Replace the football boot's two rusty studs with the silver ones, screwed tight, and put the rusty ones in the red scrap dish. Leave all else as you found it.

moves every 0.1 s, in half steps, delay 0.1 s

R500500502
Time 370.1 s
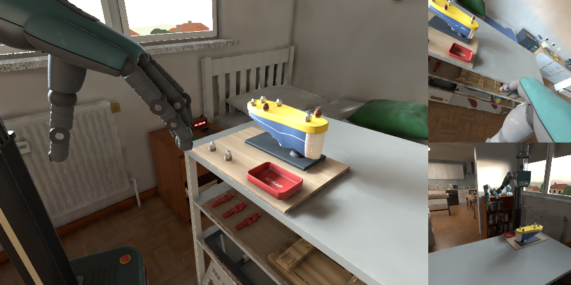C527 R477529301499600500596501529096t515488623i521606624m504606625r487607622l472604602e382511310

Rm500498500
Ri498500500m500481499r500489501l500498501
Ri496500500m500456485r500458494l502476507
Ri495500500m502445462r502437467l506446496
Rm502459456r503449447l507439468
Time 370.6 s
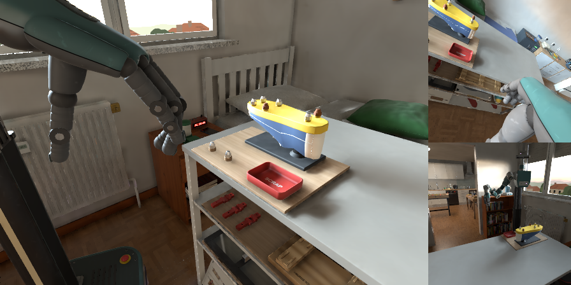C527 R477530301499600500596501529086t515488623i518605624m504573618r487577620l473589608e382511310

Ri498500500m502482469r502476456l505461455
Rl501489465
Rm500499494r500500496l500501484
Rm500500495r500500498l500501494
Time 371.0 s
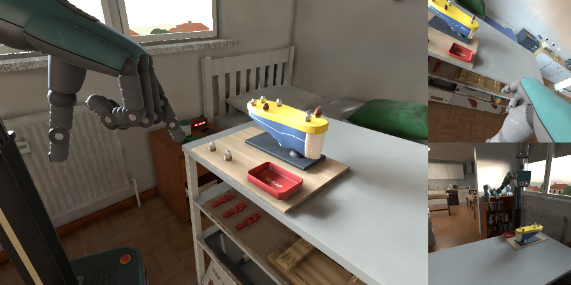C527 R477530301499600500596501529072t515488623i516605624m506544579r490539570l478539564e382511310

R499498504r500501496l501500497
R505498509
R513498517502498498500r500500498
R522496526503496496500r500500499
